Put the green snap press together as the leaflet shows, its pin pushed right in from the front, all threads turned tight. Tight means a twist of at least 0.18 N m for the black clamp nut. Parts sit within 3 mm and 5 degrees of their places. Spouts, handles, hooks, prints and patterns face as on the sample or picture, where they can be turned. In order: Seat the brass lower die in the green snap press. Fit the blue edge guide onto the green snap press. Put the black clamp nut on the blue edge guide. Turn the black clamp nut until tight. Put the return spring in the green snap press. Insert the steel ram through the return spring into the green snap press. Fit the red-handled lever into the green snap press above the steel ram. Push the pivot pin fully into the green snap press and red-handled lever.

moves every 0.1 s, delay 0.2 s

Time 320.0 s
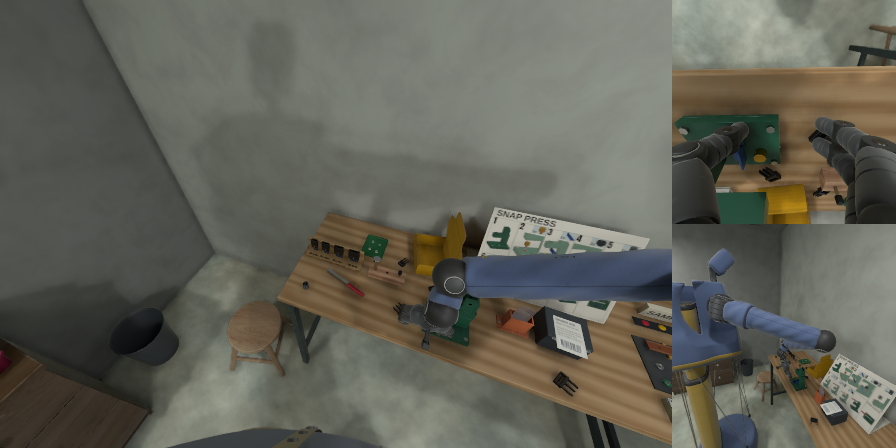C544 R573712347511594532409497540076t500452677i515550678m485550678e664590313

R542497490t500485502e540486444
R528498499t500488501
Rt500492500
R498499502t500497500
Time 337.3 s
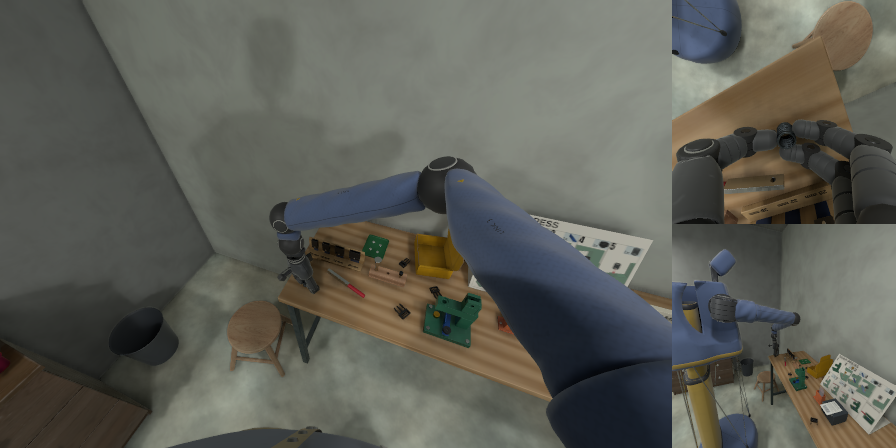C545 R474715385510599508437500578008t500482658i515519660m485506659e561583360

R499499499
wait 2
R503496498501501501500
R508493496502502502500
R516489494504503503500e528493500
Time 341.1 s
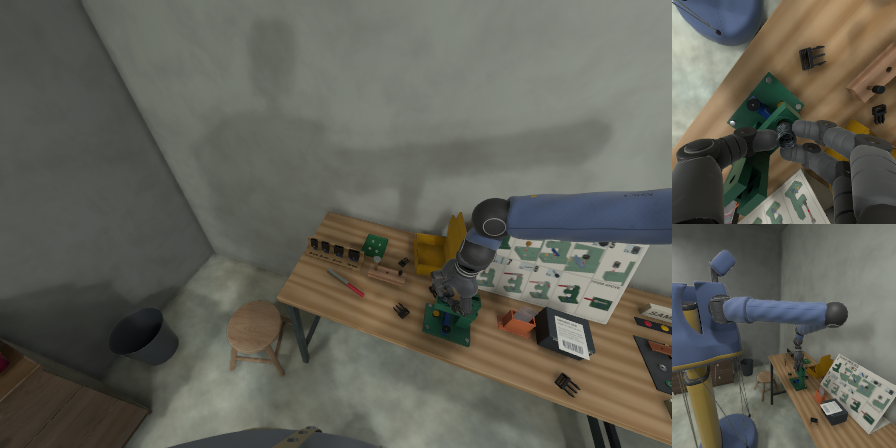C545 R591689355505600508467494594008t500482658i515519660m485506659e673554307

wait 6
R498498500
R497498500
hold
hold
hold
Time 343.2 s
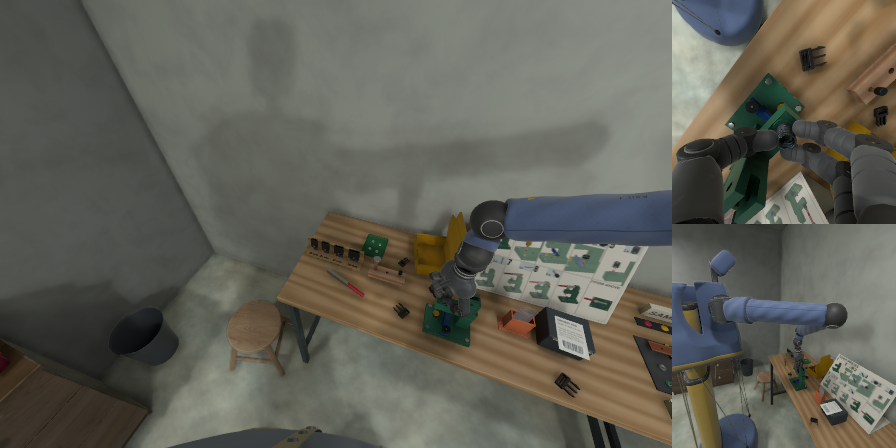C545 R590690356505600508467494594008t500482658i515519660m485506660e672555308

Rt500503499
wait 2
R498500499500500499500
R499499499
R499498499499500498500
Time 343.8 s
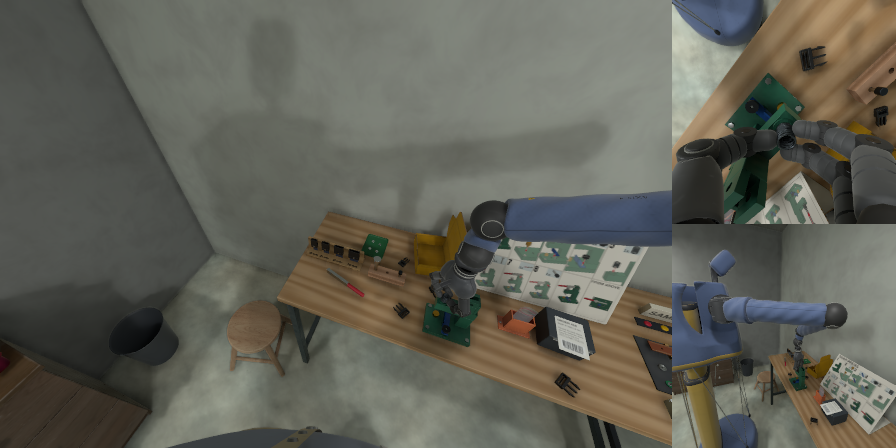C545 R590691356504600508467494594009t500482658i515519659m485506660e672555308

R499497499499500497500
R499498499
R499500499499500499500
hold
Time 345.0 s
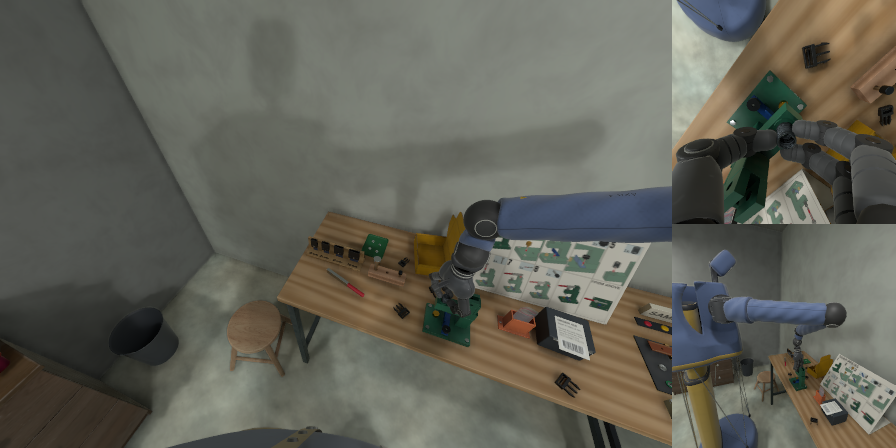C545 R590691355508599508467496594009t500482658i515519659m485506660e670555311

R499499499
R499501499501500500500
R499501499
R499500499
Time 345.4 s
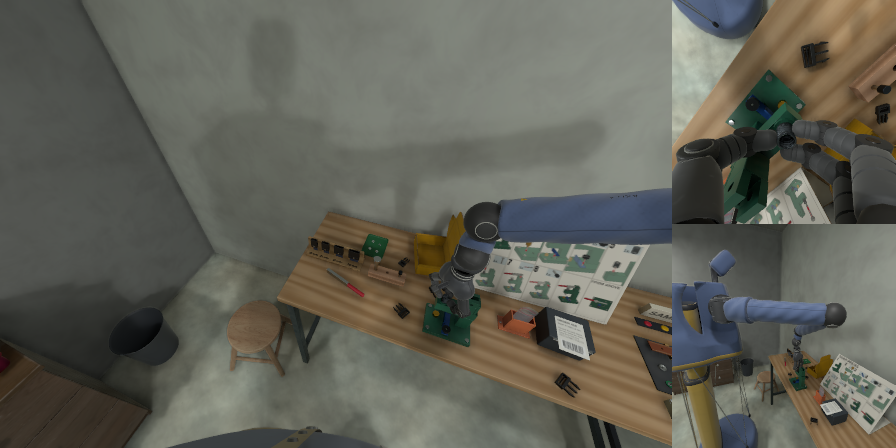C545 R590691355509599510467494594009t500482658i515519660m485507660e670555311

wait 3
Rt500502500i500496498
Rt500501500i500499500
Rt500498500i500501500m500502500
Rt500497500i500503500m500503500
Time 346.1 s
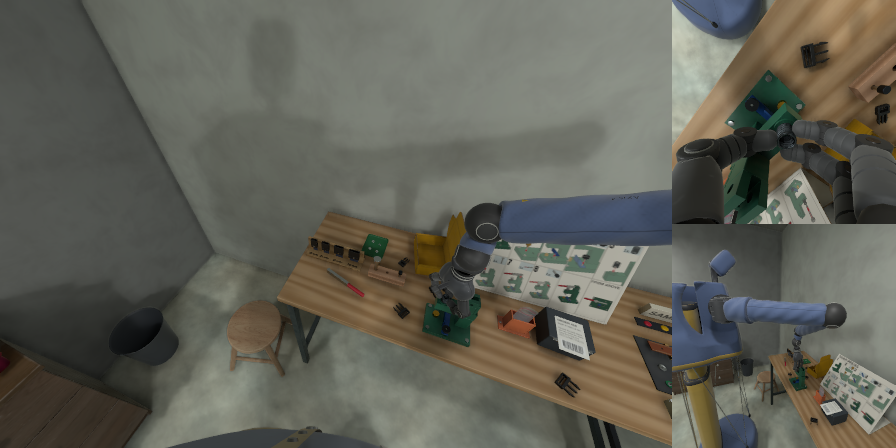C545 R590691355509599510467493594009t500482658i515519660m485507660e671555310

Rt500495500i500504500m500505500
Rt500491501i500508500m500513500
Rt500491502i500509500m500516500
Ri500507501m500512501
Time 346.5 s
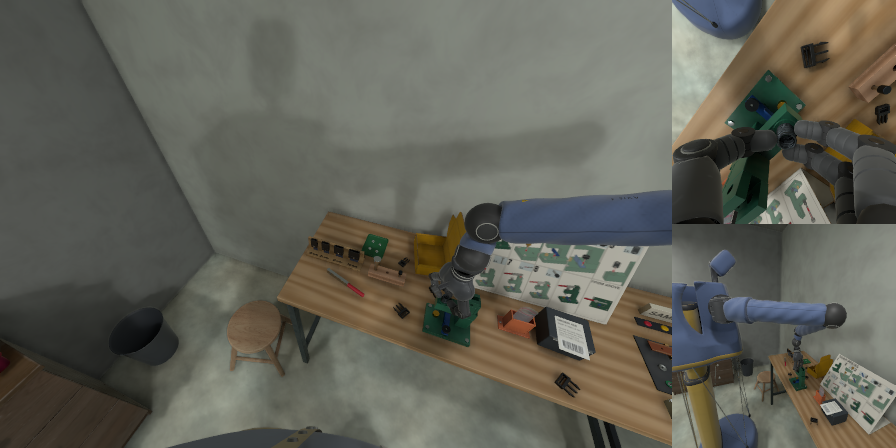C545 R590691355508599510467493594013t500480657i515521659m485509660e671555310

Rt500500501i500501501
Rt500503500i500496501
Ri500495500
Ri500496500
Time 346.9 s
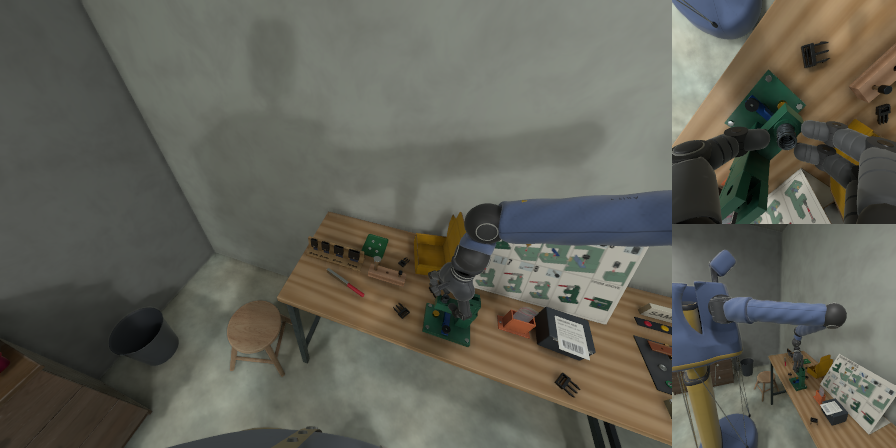C545 R590691355509599510467493594032t500472659i515529660m485523660e671556310

hold
hold
R499496499t500497500i500503500m500504500
R498493499
R495489500502500500500t500497500e502495496
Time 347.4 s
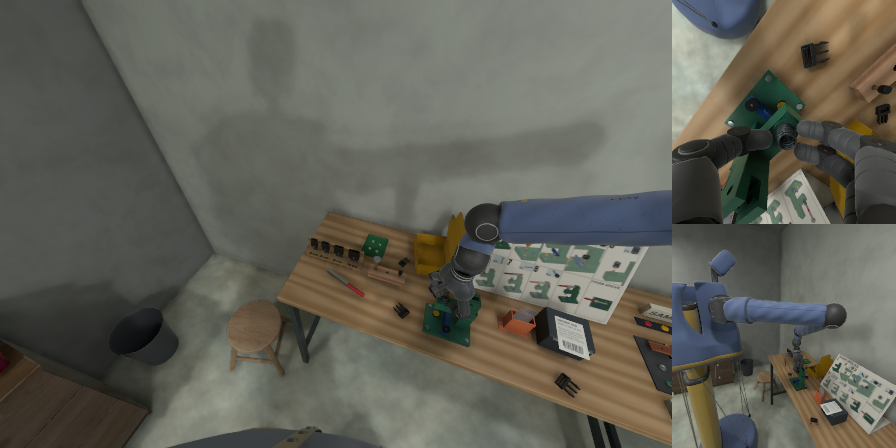C545 R590691355509599510467493594027t500475659i515524660m485524660e671555310

R490485501504501501500e502493497
R482484503507502503500e503496497
R475484507510502504500e503501497
R467487512512502504500e497504506
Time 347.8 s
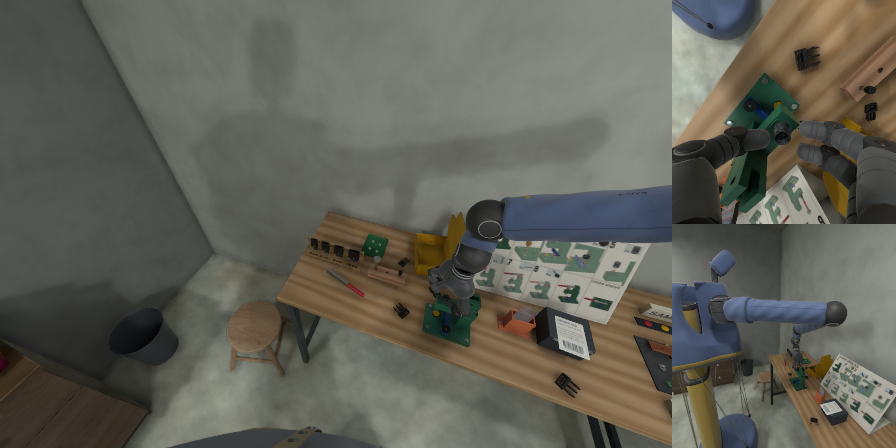C545 R587686356507599515468488594033t500472659i515527660m485527660e671552310

R461492517511503504500e489508515
R458496524509503503500e480509525
R458501529506502502500e473509530
R460503533502502501500e467505534
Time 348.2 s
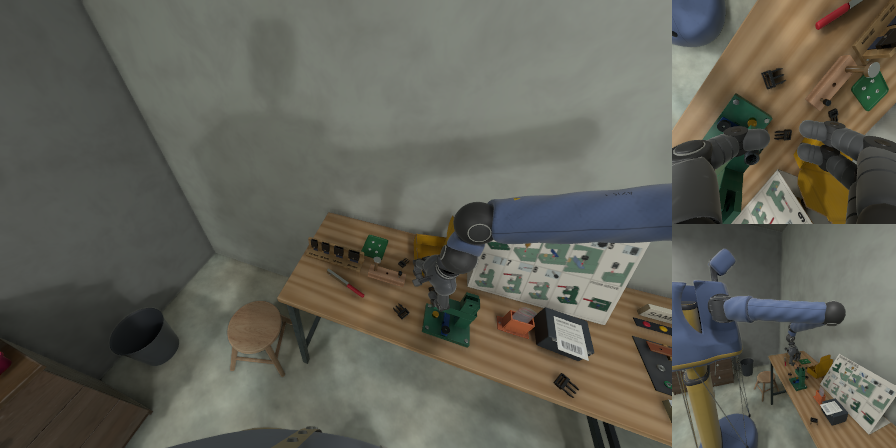C545 R572683363502595530474472592033t500472659i515527660m485527660e667555315

R463504536498503500500
R466506539495503498500
R470508541492503496500
R474511541489504495500
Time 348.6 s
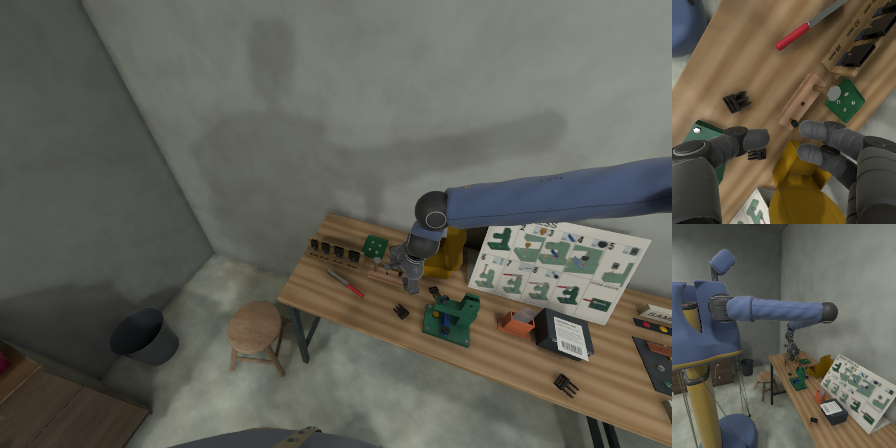C545 R556686378503595530477472593033t500472659i515527660m485527660e651557331

R477513539488504494500e443504535
R482512532489504494500
R486510525490503495500
R491508516493502497500
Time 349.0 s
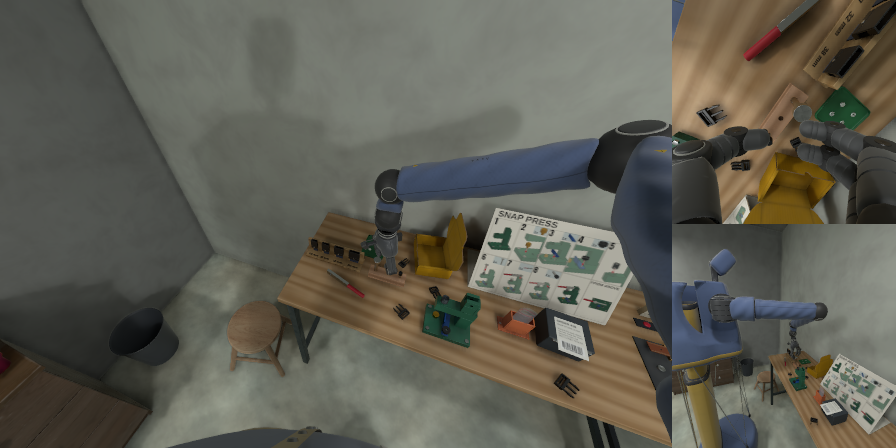C545 R545691395512598513481490598033t500472659i515527660m485527660e627559347

R495507509496502498500
R499503504
hold
R499498499
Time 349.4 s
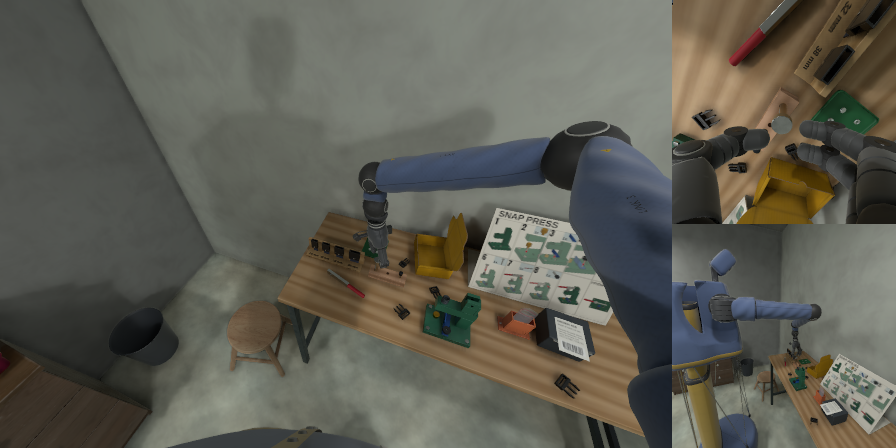C545 R542695402517599502485501599033t500472659i515527660m485527660e613562353

hold
hold
hold
hold
R499501498
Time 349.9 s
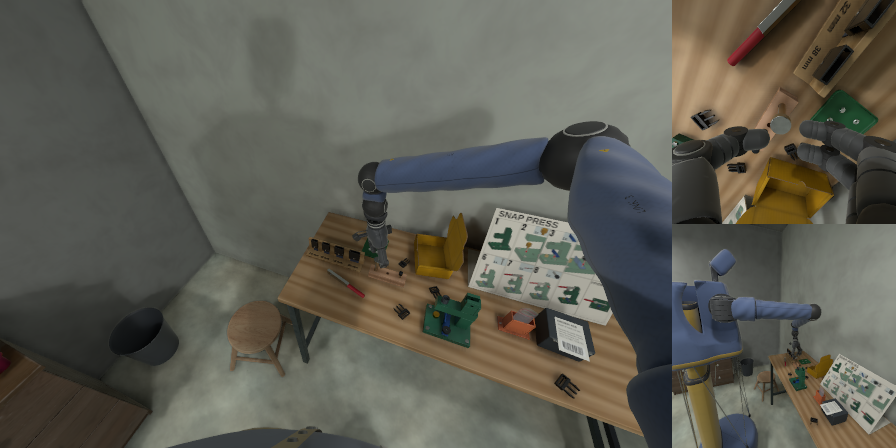C545 R542695402517599502484500599033t500472659i515527660m485527660e612562353

R498504498
R497508497
R497511497
R498511498
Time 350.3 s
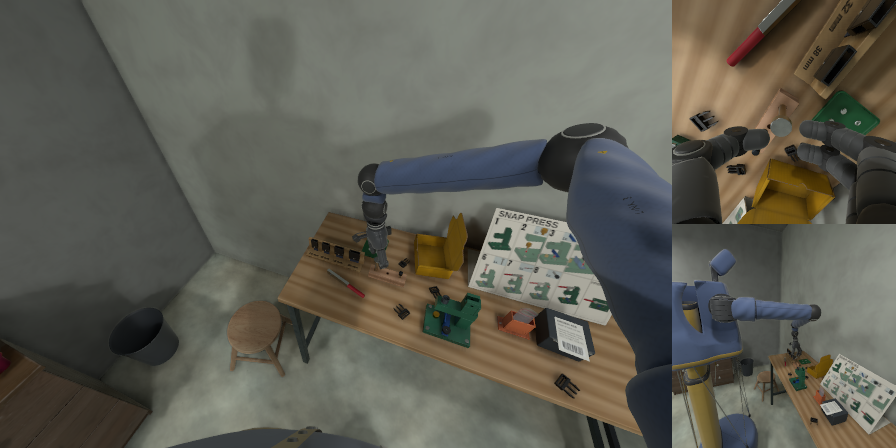C545 R542697402517599502484500599033t500472659i515527660m485527660e612563353

R498510498
R499507499
R499503499501500499500
R499500499
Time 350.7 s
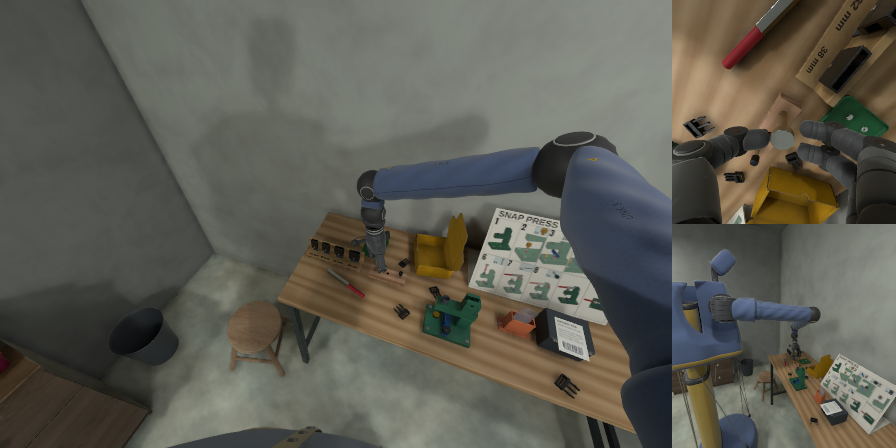C545 R542702401517599502484501599033t500472659i515527660m485527660e611567353

hold
hold
Rt500506500i500496500m500495500
Rt500507500i500495500
Ri500495500m500495500
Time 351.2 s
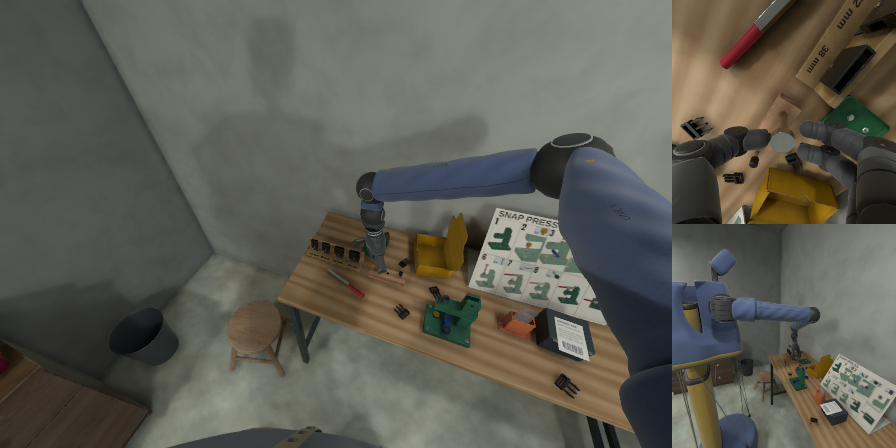C545 R542703401518598503484500599033t500472659i515527660m485527660e610568354

Ri500495500m500495500
Rt500498500i500495500m500495500
Rt500497500i500500499m500495500
Rt500497499m500494499
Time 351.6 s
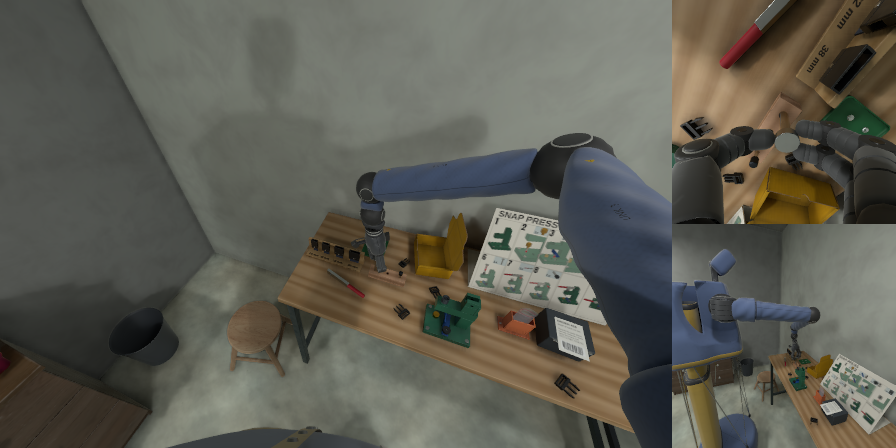C545 R542703401518598503484500599022t500478659i515523660m485522660e610568354

Rm500494499
Rt500502499i500499500m500499499
Rt500505499i500496500m500499499
Ri500496499
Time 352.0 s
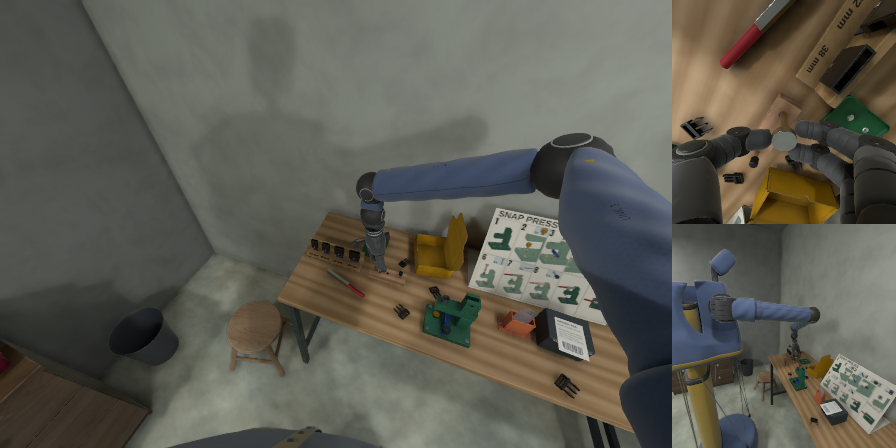C545 R542703401518598503484500599022t500475659i515522660m485515660e610568354

Rt500504499i500496499
Ri500495498m500498499
Rt500504498
Rt500505498i500494498m500497499
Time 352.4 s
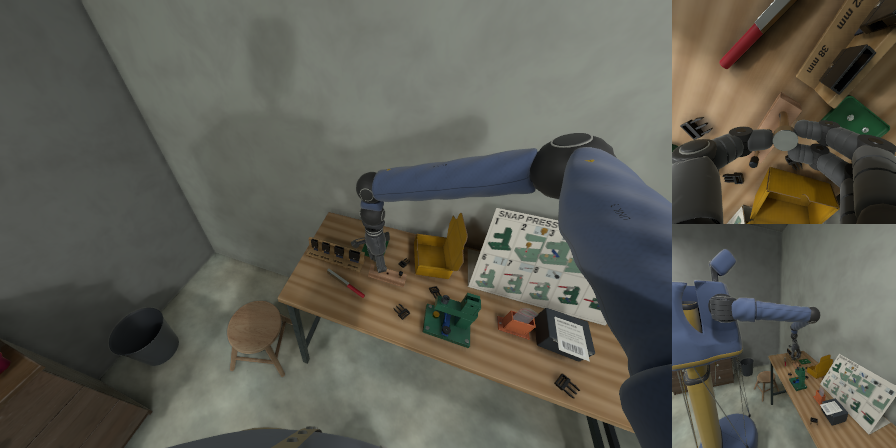C545 R542703401518598503484500599019t500477659i515521660m485516659e610568354

hold
Rt500506498i500493498
hold
R499497499
R499494499t500506497i500493497m500497499e499496501
R499490500e499493501
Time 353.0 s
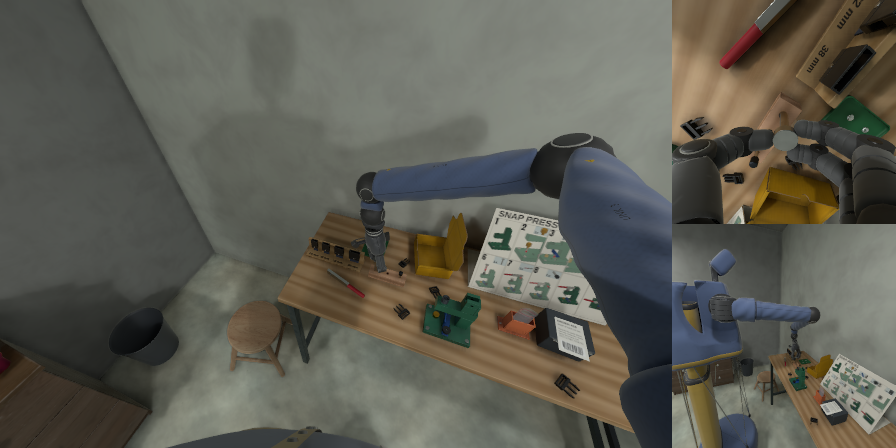C545 R542703401518598503484500599018t500478659i515521660m485515659e610568354

R499486500
R499484499i500492497
R499484498i500492496
R498482499t500507496i500491496m500497498
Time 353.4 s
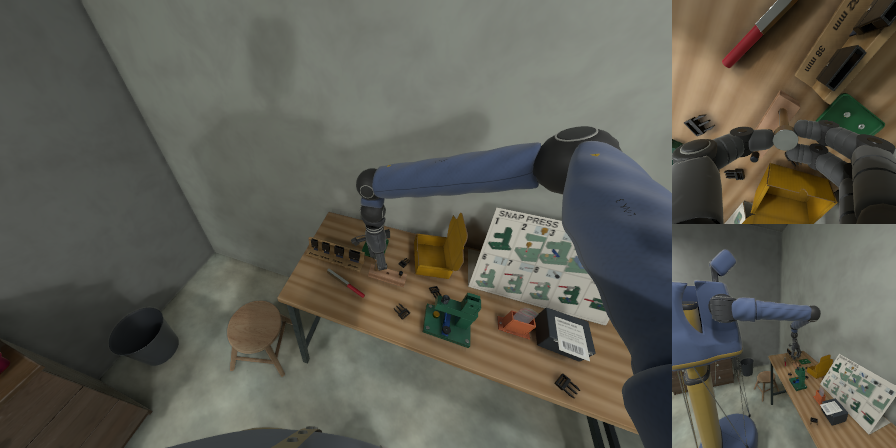C545 R542699401518598503484500599017t500478659i515521661m485514659e611564354

R498482500e498482501
R499486500t500507497e495478503
R499490499m500497499e495483502
R499494499
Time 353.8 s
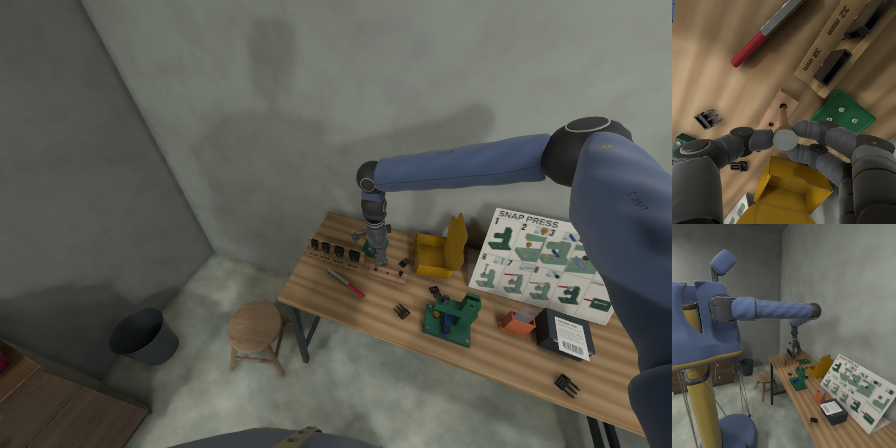C545 R541693401517598503484500599017t500478658i515521660m485514659e611558354

hold
hold
hold
R501495497502500501500
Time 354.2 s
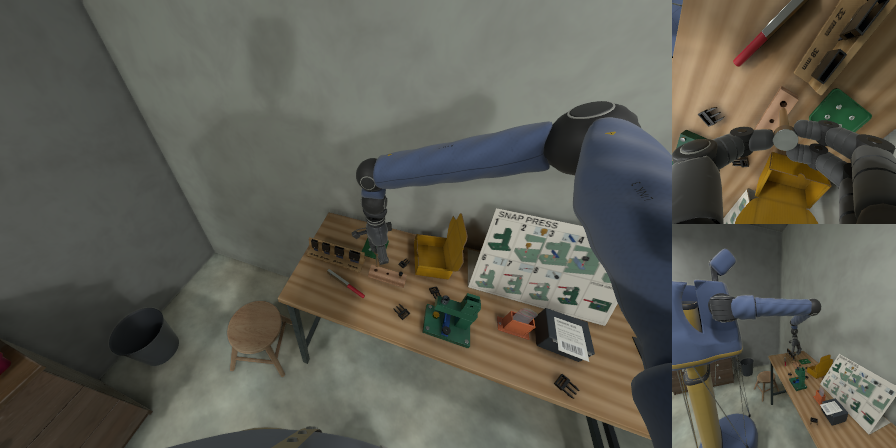C545 R542691401518598503484500599017t500478659i515521660m485514659e610554354

R504491493504499502500
R509486488507499504500
R514482483510499505500
R520478478512499506500e552488472
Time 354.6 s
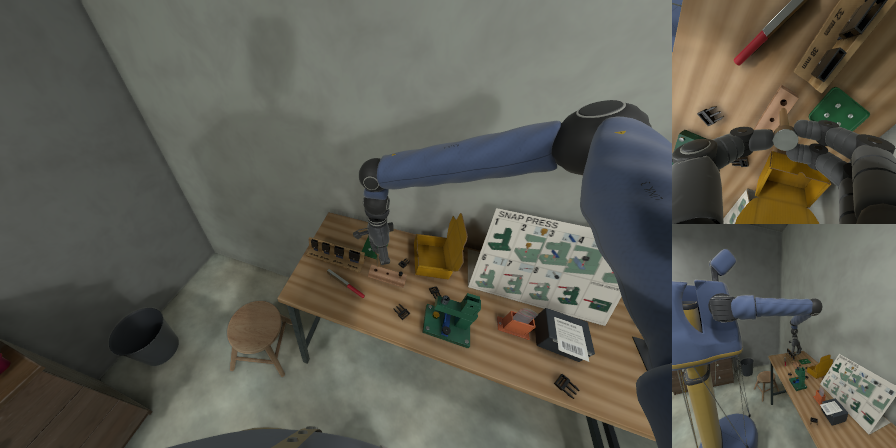C545 R543689400516599506484497599017t500478659i515521660m485514659e614553352

R525475473513499506500e558489465
R529474470512499506500e559490460
R530475468509499505500e558491456
R531477467506499504500e550491457
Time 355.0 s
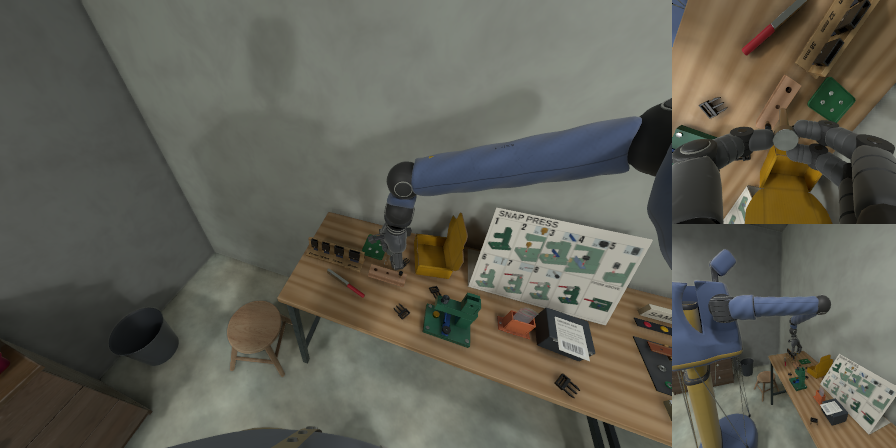C545 R552680391508597524483478596017t500478659i515521660m485514659e636547341

R531479467
R532479467
R532480468496500500500
R532484468492501498500e526487468
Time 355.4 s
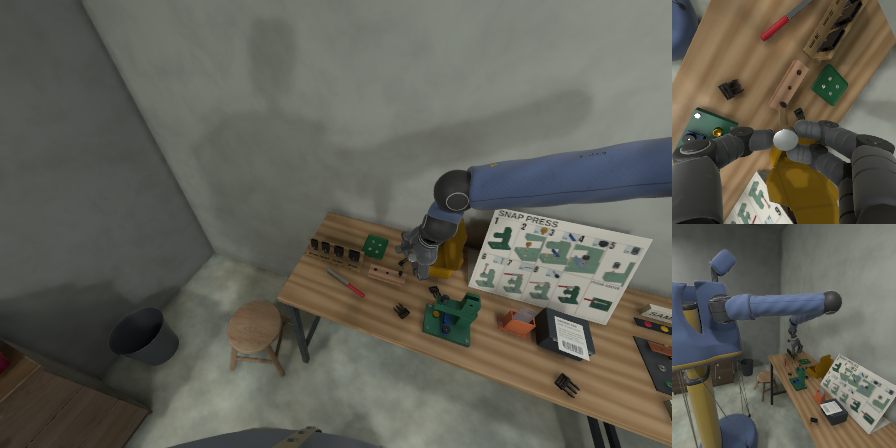C545 R566669378501594534484467593017t500478659i515521660m485514659e658542323

R531488469489501496500e517486477
R527493473488501496500e509488485
R522498478487501496500
R517502484488501496500
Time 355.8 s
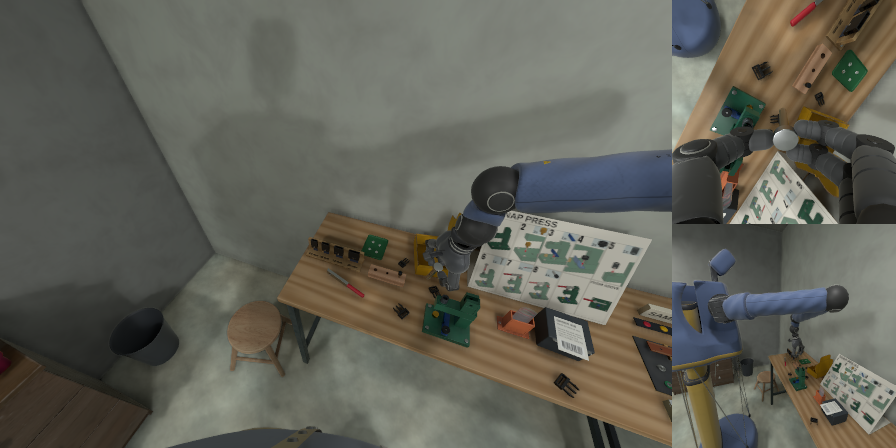C545 R579664366503596527484473595017t500478659i515521660m485514659e670537309

R512505488490501496500
R506505493494500497500
R501504497497500498500
R500502498i500491495
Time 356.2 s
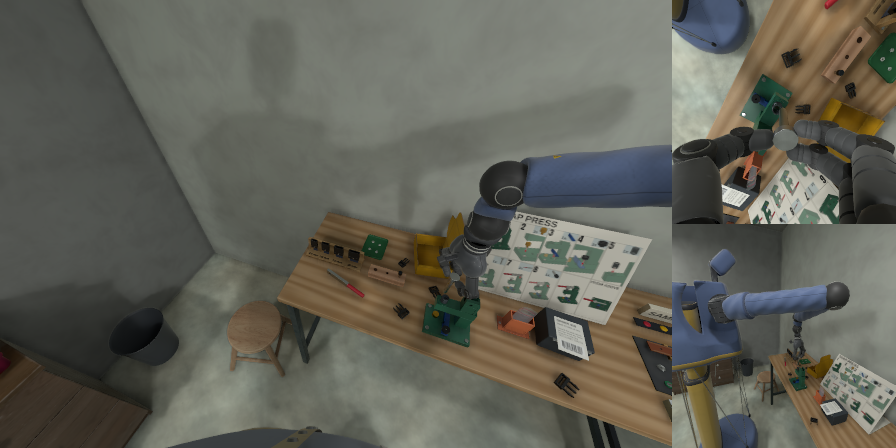C545 R589664356509599509484492598017t500478659i515521660m485514659e670534308

R499501499
hold
hold
hold
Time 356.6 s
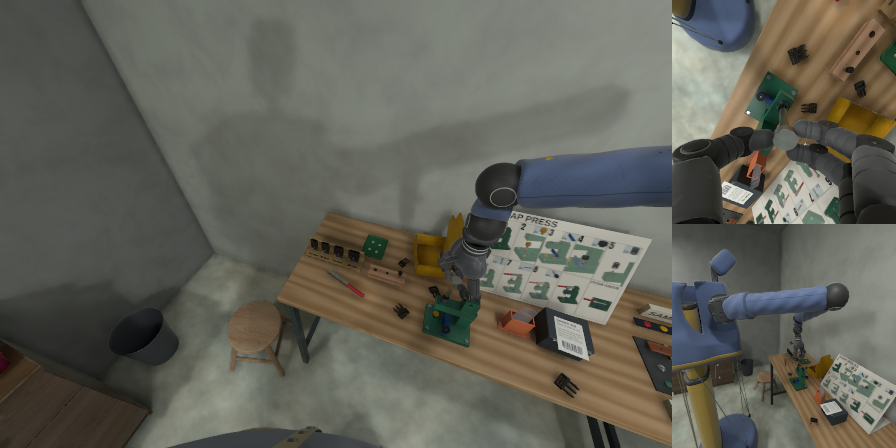C545 R590666355510599507484495599017t500478659i515520660m485514659e669535309

hold
hold
Rm500498500
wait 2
R498499499
R498501499500500499500
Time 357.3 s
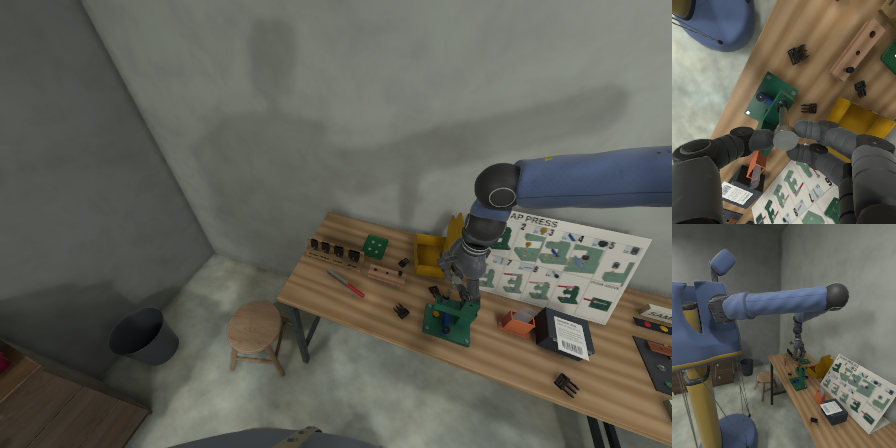C545 R590666355510599507484495599017t500478659i515520660m485514660e669535310

R498506499
R498510500500500499500
R499511500
R499512499e498508503
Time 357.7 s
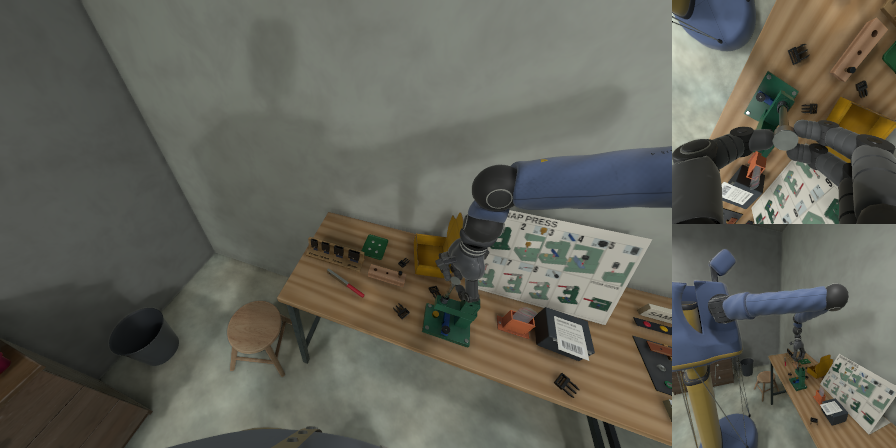C545 R590668355511599506484495599017t500478659i515520660m485514660e668536311

R499512498
R499510499
R498512499
R498515499
